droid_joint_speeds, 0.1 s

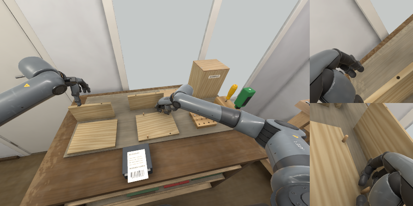R joints 44 55 -53 101 66 -50 3, 615 -131 31, 0 0 -100, 68 73 0, 6, tips 17 31 107, 25 62 109, 6 45 73, -13 41 65. L joints 45 77 -38 113 62 -68 44, 622 290 207, 0 0 -100, -100 5 0, 85, tips 17 4 124, 28 -97 125, 6 -98 124, -17 -97 121. Torso joints 633. Base. Head -8 43. Camera 133 -11 574, 73 -10 -68, -14 -99 0

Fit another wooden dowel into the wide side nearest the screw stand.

[0.00, -0.01, 0.00, -0.01, 0.00, 0.00, 0.00, 0.92, 0.000, 0.000, 0.000, 0.000, 0.000, 0.000, 0.000, 0.000, 0.000, 0.000, 0.000, 0.000, 0.00, -0.01, 0.00, -0.01, 0.00, 0.00, -0.01, 0.12, 0.000, 0.000, 0.000, 0.000, 0.000, 0.000, 0.000, 0.000, 0.000, 0.000, 0.000, 0.000, 0.000, 0.000, 0.000, 0.00, 0.00, 0.00]
